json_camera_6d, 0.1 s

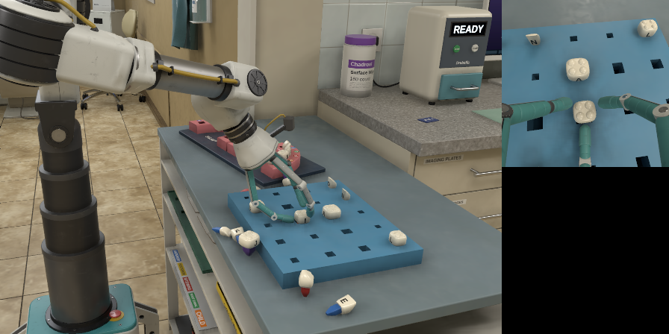R 99 89 1056, 55 74 39, -25 58 -77, 37, tips 0 -26 199, 22 13 199, -20 11 199. Base. Camera 527, 2 -93 -37
{"arm": {"position": [0.099, 0.089, 1.056], "rotation": [0.801, -0.327, -0.501, -0.246, 0.583, -0.774], "gripper": 0.037, "thumb": [0.000, -0.026, 0.199], "index": [0.022, 0.013, 0.199], "middle": [-0.020, 0.011, 0.199]}, "base": [0.000, 0.000, 0.000]}

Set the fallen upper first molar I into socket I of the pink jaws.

{"arm": {"position": [0.099, 0.092, 1.058], "rotation": [0.883, -0.188, -0.430, -0.287, 0.508, -0.812], "gripper": 0.039, "thumb": [0.000, -0.027, 0.199], "index": [0.023, 0.012, 0.199], "middle": [-0.022, 0.013, 0.199]}, "base": [0.000, 0.000, 0.000]}
